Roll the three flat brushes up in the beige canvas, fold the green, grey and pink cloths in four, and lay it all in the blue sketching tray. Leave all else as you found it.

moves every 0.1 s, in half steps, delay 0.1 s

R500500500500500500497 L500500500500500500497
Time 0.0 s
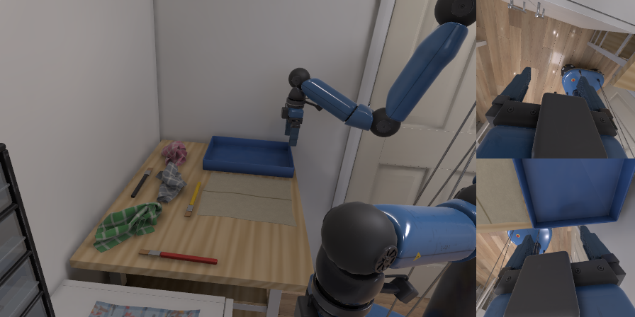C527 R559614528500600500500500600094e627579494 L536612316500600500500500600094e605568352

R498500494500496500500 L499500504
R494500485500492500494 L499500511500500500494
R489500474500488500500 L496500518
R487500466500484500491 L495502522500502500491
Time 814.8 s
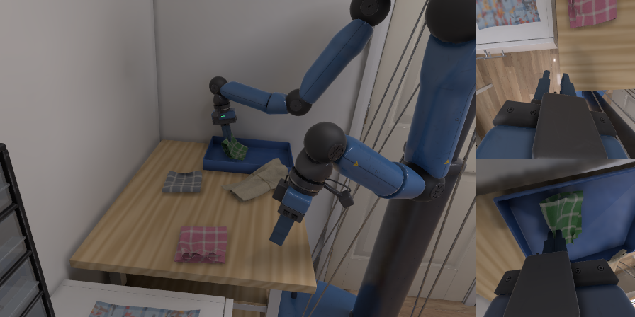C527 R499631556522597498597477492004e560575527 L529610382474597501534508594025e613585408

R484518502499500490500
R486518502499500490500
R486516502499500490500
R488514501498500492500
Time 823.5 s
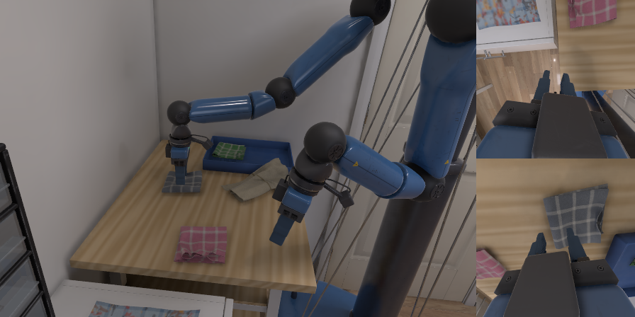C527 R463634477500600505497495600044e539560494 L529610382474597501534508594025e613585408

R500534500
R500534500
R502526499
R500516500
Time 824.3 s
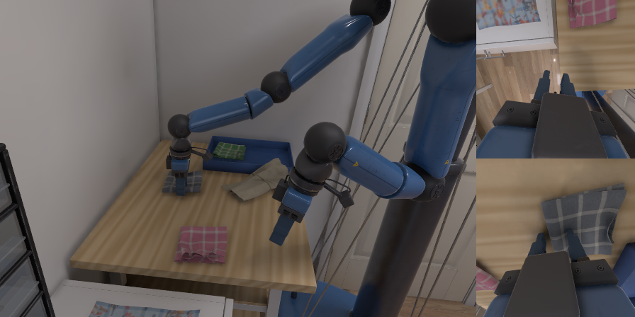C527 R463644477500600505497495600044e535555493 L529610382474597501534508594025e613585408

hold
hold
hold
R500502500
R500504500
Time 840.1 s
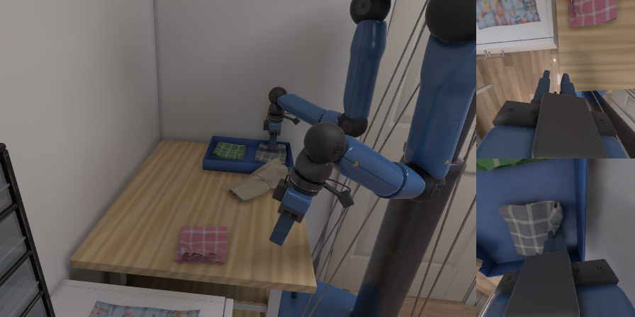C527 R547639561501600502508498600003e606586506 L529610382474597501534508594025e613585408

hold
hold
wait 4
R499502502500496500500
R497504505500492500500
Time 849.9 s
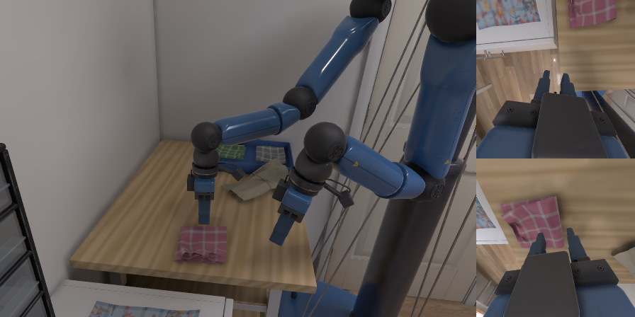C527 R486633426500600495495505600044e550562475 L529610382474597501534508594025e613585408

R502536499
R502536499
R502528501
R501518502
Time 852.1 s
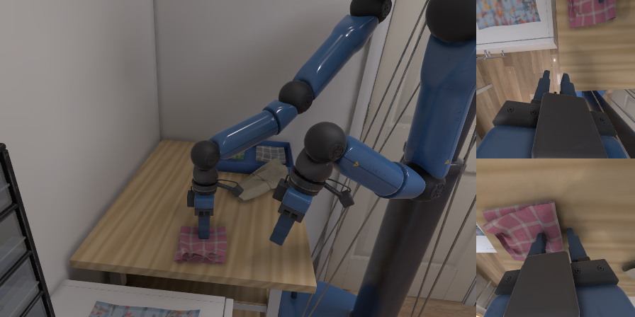C527 R486645425501600494496506600041e546557472 L529610382474597501534508594025e613585408

R501504498502500499495
R501506498
R501506498500500500496
R501508498500500500500
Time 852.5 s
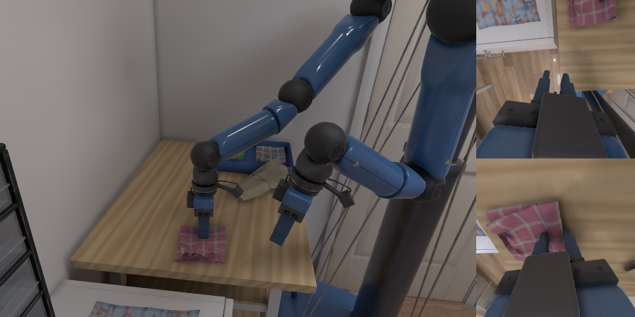C527 R486645424501600494496506600030e546556471 L529610382474597501534508594025e613585408

R502508499502500499497
R503506497
R503506497502500499495
hold
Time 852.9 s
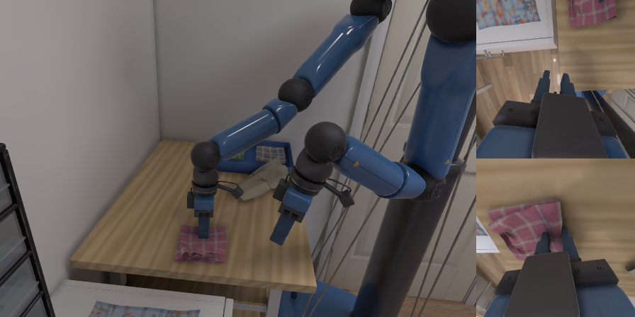C527 R487645423500600494496506600022e545555471 L529610382474597501534508594025e613585408

R502506499500500500497
R501506498
R502506499500500500497
R501506498
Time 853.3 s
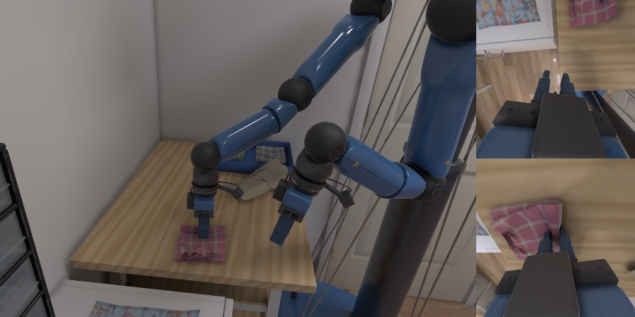C527 R486645423500600494496506600017e545555470 L529610382474597501534508594025e613585408

R501506498501500498496
hold
R503506497500500500496
hold
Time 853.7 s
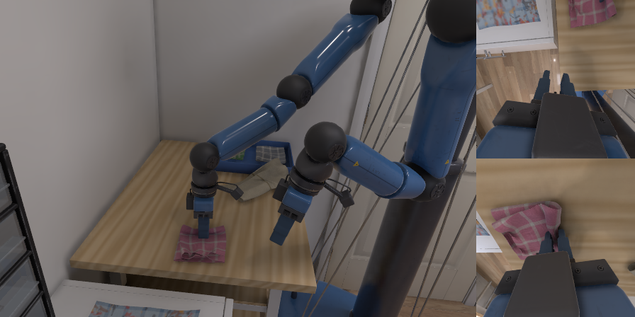C527 R486645422501600494496506600010e544553469 L529610382474597501534508594025e613585408

R504506499500500500497
R503506497
R503506497502500499497
R503506497
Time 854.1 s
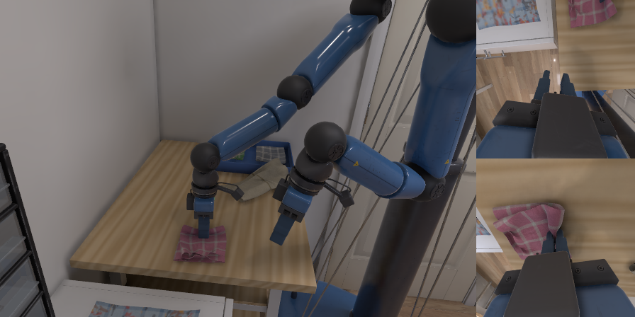C527 R487645421500600494495506600004e544553469 L529610382474597501534508594025e613585408

R503506497
hold
R502506499500500500497
hold
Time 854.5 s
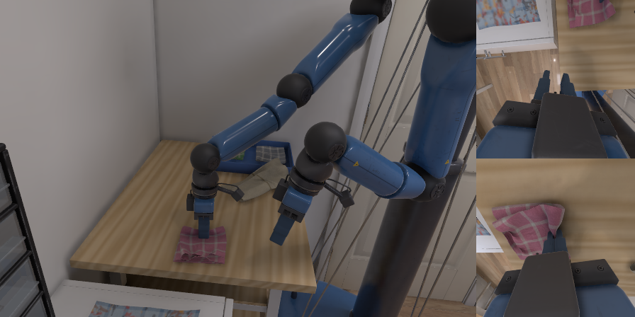C527 R487645421500600495495505600004e544551468 L529610382474597501534508594025e613585408

hold
R502506499499500498504
hold
hold
hold
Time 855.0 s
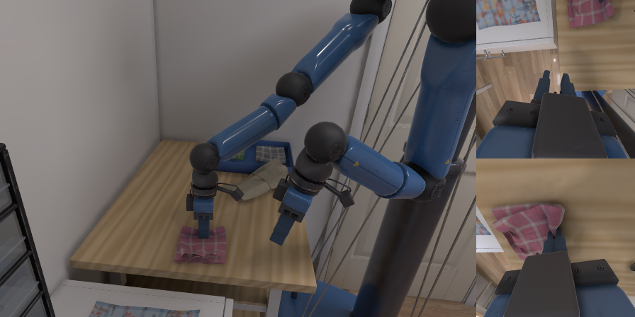C527 R486645421501600494495506600004e543550467 L529610382474597501534508594025e613585408

hold
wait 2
R502498499
R504490499
R503480497
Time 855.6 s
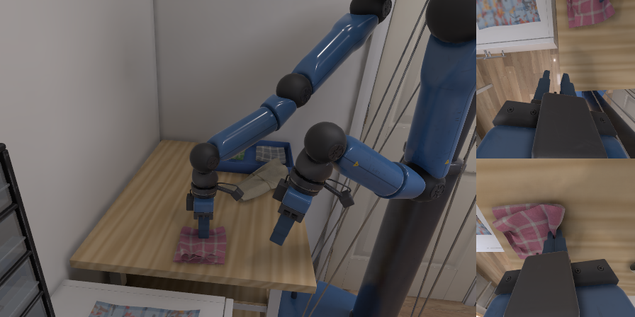C527 R487644421501600494495506600004e543551468 L529610382474597501534508594025e613585408

R501472498501502502500
R501466498
R502466499
R501466502
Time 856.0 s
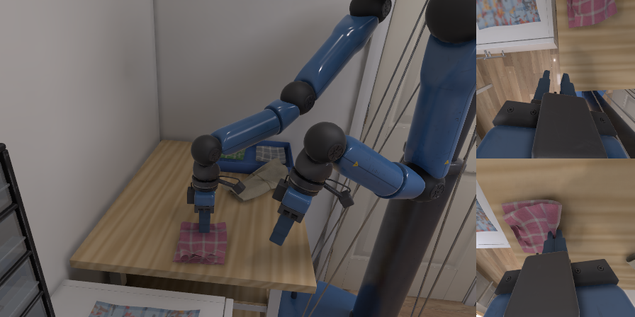C527 R487638420500600494496506600004e548557470 L529610382474597501534508594025e613585408

R501468504501500502500
R501466504499500504500
R503464505499500504500
R504460507499502504500
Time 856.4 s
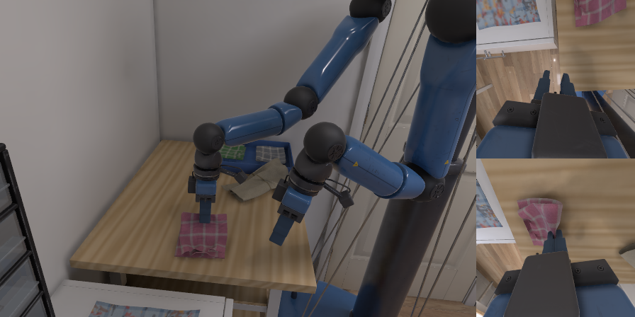C527 R487630421498600494496506600004e551561473 L529610382474597501534508594025e613585408

R504460507497502505500
R504464509497502505500
R503464510499502504500
R504464514500502506500
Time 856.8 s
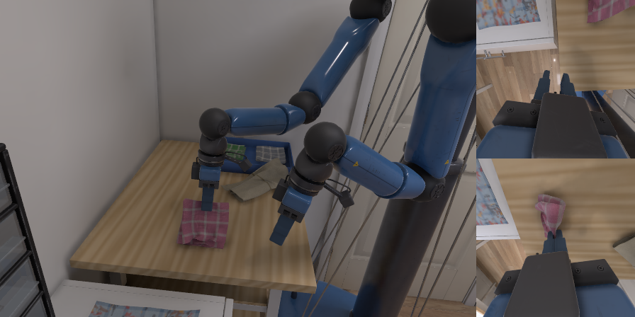C527 R488622423494600492497508600004e555565476 L529610382474597501534508594025e613585408

R504462515498500507500
R507462519496500507500
R508460521496502509500
R510464522498502509500
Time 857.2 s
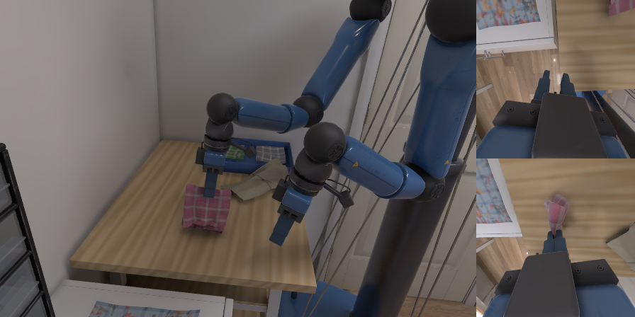C527 R489613426488599490498510599004e558569479 L529610382474597501534508594025e613585408

R508468521498502507500
R504476515499502504500
R503486510499500502500
R501492504499500502500
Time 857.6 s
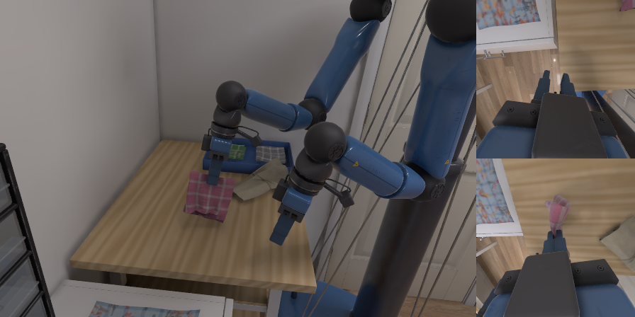C527 R491607430483598489498511599004e562572482 L529610382474597501534508594025e613585408

hold
hold
hold
hold
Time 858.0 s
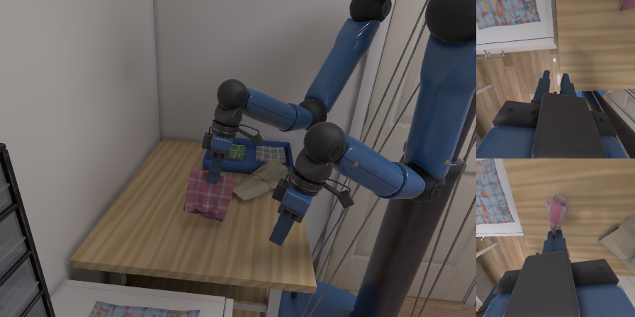C527 R491606431483598488498512599004e562573483 L529610382474597501534508594025e613585408

hold
hold
hold
R504498514
R505496526
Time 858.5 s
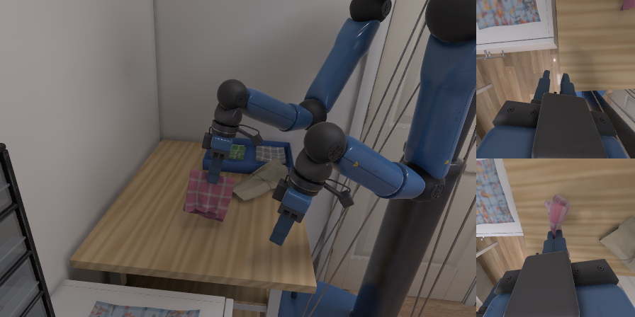C527 R491606431483598488498512599004e562573483 L529610382474597501534508594025e613585408

R508496537502502501500
R508496546
R510496555502502501500
R510494561501502504500
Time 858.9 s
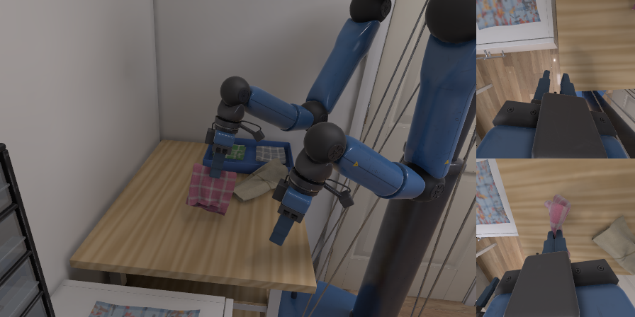C527 R492606438482598489499511599004e565575487 L529610382474597501534508594025e613585408

R511494565501502504500
R513494567502502501500
R514496569502502501500
R513496567503502503500
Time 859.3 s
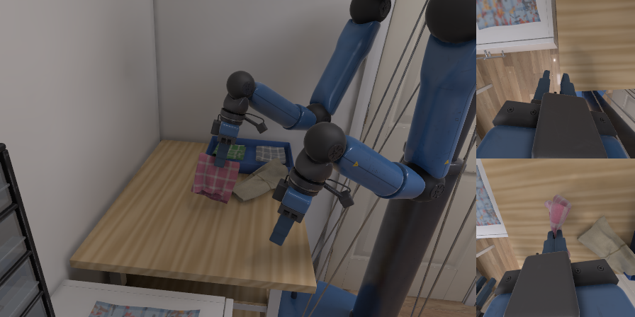C527 R494604452479597490500510599004e570579494 L529610382474597501534508594025e613585408

R513496565503502503500
R512498563502502501500
R514498560502502501500
R514498560504502501500
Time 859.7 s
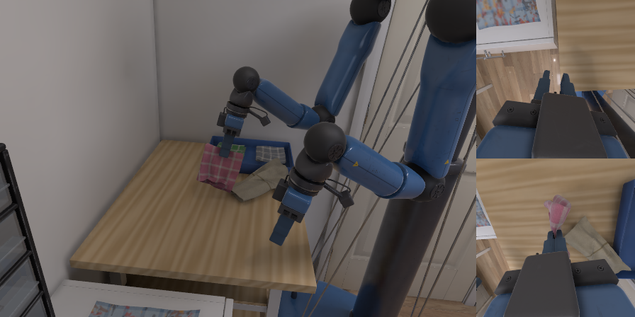C527 R497604467477597491501509600004e576582500 L529610382474597501534508594025e613585408

R514500560
R514500560504502499500
R512498561
R514498562502502501500
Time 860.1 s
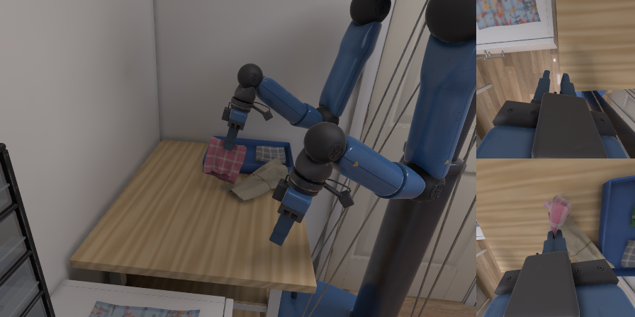C527 R500603480477597494502507600004e581584505 L529610382474597501534508594025e613585408

R514498562504502501500
R516500560504502501500
R516500560
R515500558504502499500
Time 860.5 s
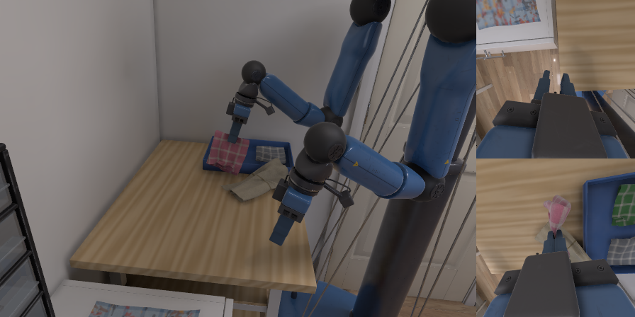C527 R503603494476597496504505600004e586585508 L529610382474597501534508594025e613585408

R517498556504504501500
R518498553
R520500551504502501500
R521500548
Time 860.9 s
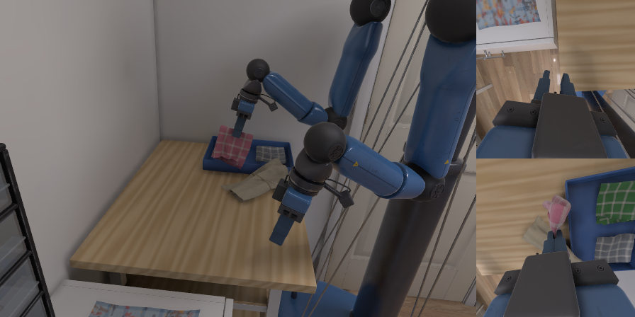C527 R507603507475597498505503600004e591585511 L529610382474597501534508594025e613585408

R527500547504502499500
R531500546503502497500
R538502544503502497500
R543506545505502497500
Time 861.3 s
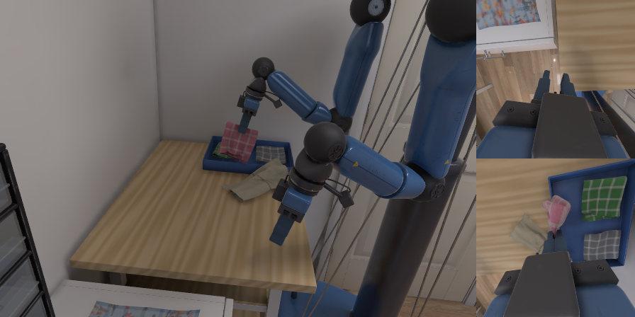C527 R512603517476597501506501600004e595586511 L529610382474597501534508594025e613585408

R547506544505502497500
R546506542503502497500
R543508536503502497500
R537508530505502495500
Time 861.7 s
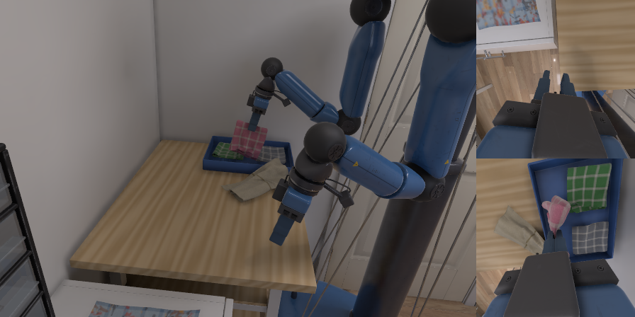C527 R522604527478598503508498600004e603586510 L529610382474597501534508594025e613585408

R528508522505502495500
R518512514503502497500
R508516506501502498500
R502522499501502496500
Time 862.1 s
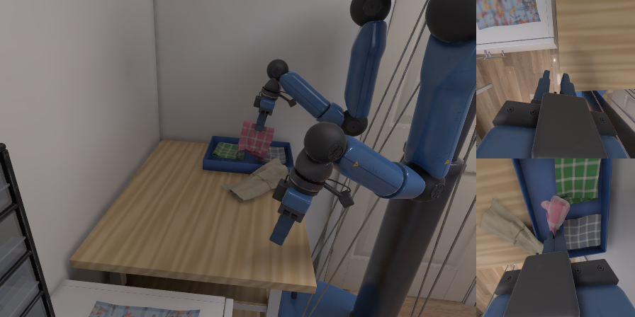C527 R528607532481598506509495599004e608586509 L529610382474597501534508594025e613585408

R499524498501500496500
R499522498501500496500
R501516502501500496500
R502508508
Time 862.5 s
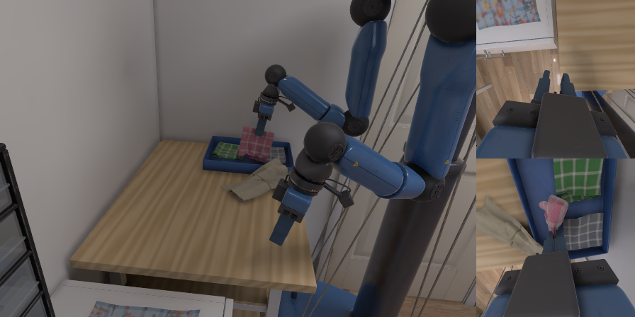C527 R528612532484599507509494599004e608586509 L529610382474597501534508594025e613585408

R502504516501500498500
R502504522501502496500
R502506524
R502506524501500498500
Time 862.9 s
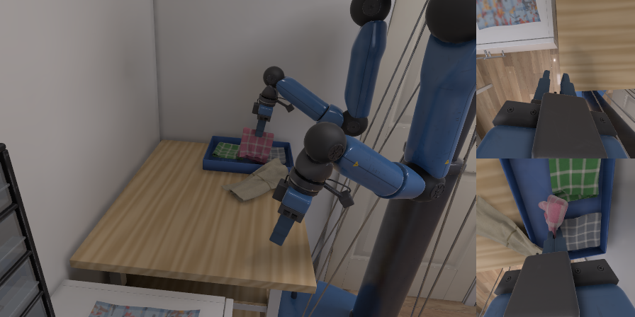C527 R529613535487599508510494599004e607586509 L529610382474597501534508594025e613585408

R502506524501500496500
R502508522501500496500
R502510522501500496500
R504510524501500496500
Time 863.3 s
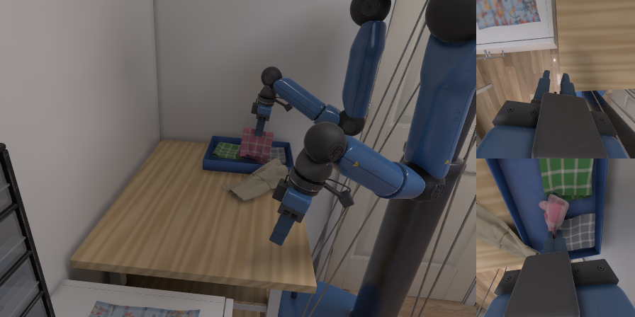C527 R529615540490599508509493599004e605586509 L529610382474597501534508594025e613585408

R502512524501500496500
R502514524501500496500
R502514524498500494500
R502516522
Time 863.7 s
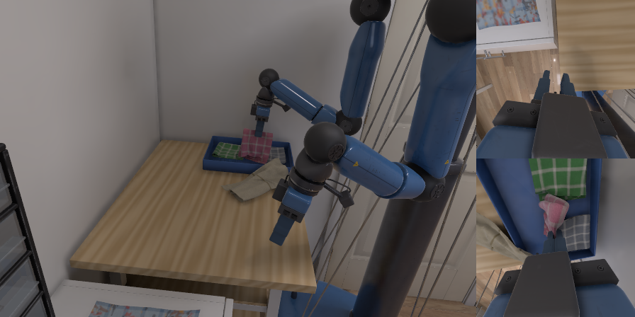C527 R530618546493599508509493599004e602586510 L529610382474597501534508594025e613585408

R502516522499500496500
R502518524498500494500
R502518524
R504520522499500496500
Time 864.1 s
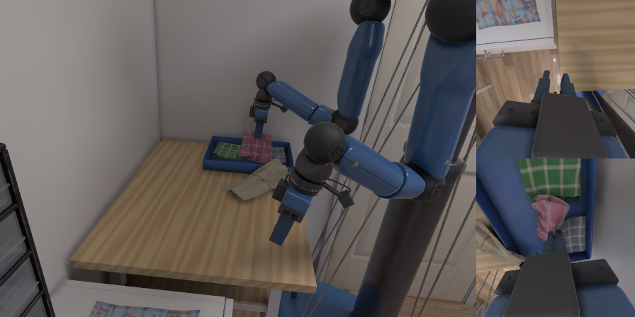C527 R530622551497600506509494599004e599586511 L529610382474597501534508594025e613585408

R504520522
R502520522499500498500
R501520520
R501520520498500499500
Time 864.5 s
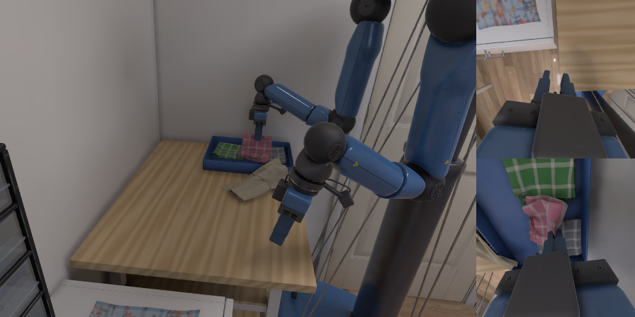C527 R530626556499600505508495600004e598586513 L529610382474597501534508594025e613585408

R503520518
R502518516
R502516516500500500500
R502514514498500499500
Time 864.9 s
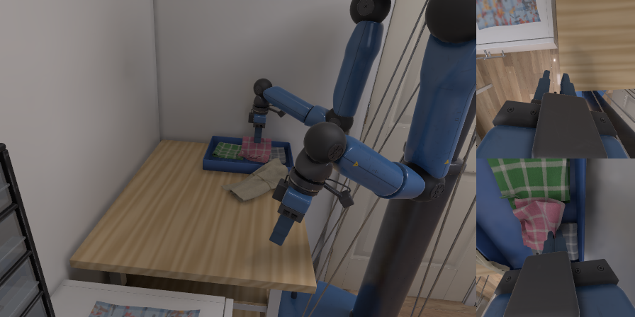C527 R531631560500600504508496600004e596586514 L529610382474597501534508594025e613585408

R501514512
R501514510498500501500
R500510508
R502506506
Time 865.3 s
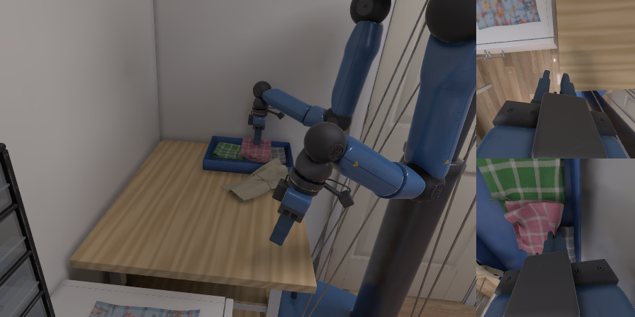C527 R531634563500600502508498600004e595586515 L529610382474597501534508594025e613585408

hold
hold
hold
R498504501500498500500
R498510501500496500500
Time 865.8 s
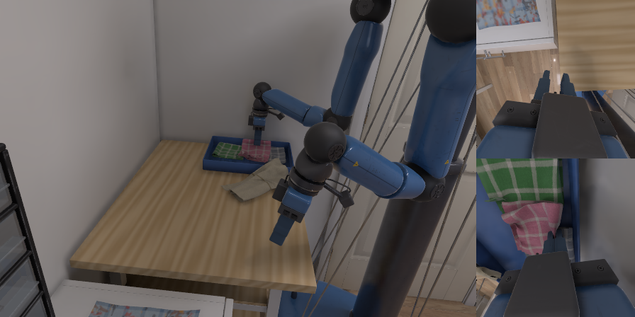C527 R531635563500600502508498600004e595586515 L529610382474597501534508594025e613585408

R499510502500496500500
R499510502500496500500
R498506501
hold
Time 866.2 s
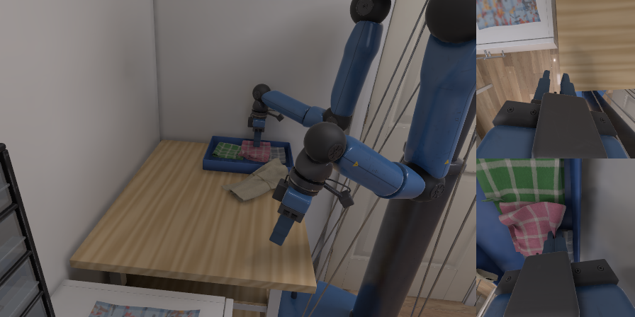C527 R531637564500600501505499600004e595586515 L529610382474597501534508594025e613585408

hold
R500498500500500500510
R500498500500500500504
R500498500500500500508
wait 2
